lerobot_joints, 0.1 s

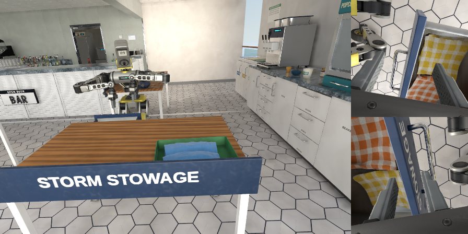R joints 81 35 -89 138 71 -95 11, 296 -91 837, 19 0 -98, -98 -1 -19, 35. L joints 91 45 -82 132 96 -92 -3, 304 117 902, 0 -7 -100, 100 -2 0, 70. Torso joints 319. Base. Camera 1963 557 1377, -93 -4 -38, -2 100 -6
{"right_j1.pos": 80.7, "right_j2.pos": 35.0, "right_j3.pos": -89.2, "right_j4.pos": 137.9, "right_j5.pos": 71.0, "right_j6.pos": -94.8, "right_j7.pos": 11.3, "right_grip.pos": 32, "left_j1.pos": 91.0, "left_j2.pos": 44.6, "left_j3.pos": -82.4, "left_j4.pos": 132.4, "left_j5.pos": 96.3, "left_j6.pos": -91.6, "left_j7.pos": -3.1, "left_grip.pos": 63, "t1.pos": 318.8, "forward.pos": 0.0, "left.pos": 0.0, "turn_left.pos": 0.0}

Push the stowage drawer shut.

{"right_j1.pos": 80.6, "right_j2.pos": 35.0, "right_j3.pos": -89.2, "right_j4.pos": 137.6, "right_j5.pos": 71.0, "right_j6.pos": -94.7, "right_j7.pos": 11.0, "right_grip.pos": 32, "left_j1.pos": 90.9, "left_j2.pos": 44.6, "left_j3.pos": -82.5, "left_j4.pos": 132.1, "left_j5.pos": 96.2, "left_j6.pos": -91.6, "left_j7.pos": -3.4, "left_grip.pos": 63, "t1.pos": 318.8, "forward.pos": -31.1, "left.pos": 0.0, "turn_left.pos": 0.0}
